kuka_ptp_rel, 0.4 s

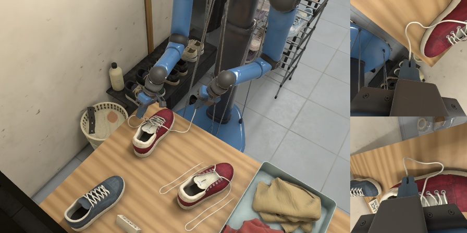R joints -16 5 104 -17 -84 109, 550 -146 917, 46 -16 -87, -88 5 -48, 2. L joints -17 -16 126 20 -91 52, 359 47 921, 19 -42 -88, 47 -75 46, 2. Torso joints 739. Base. Camera 1162 424 2039, -50 -31 -81, -55 84 2

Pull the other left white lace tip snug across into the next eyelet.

R: PTP_REL {A1 -7.71, A2 4.34, A3 -7.79, A4 -16.87, A5 -6.68, A6 9.19}
R: GRIP(0.0)
L: PTP_REL {A1 -0.10, A2 0.00, A3 0.02, A4 -0.06, A5 0.01, A6 0.09}
L: GRIP(0.0)
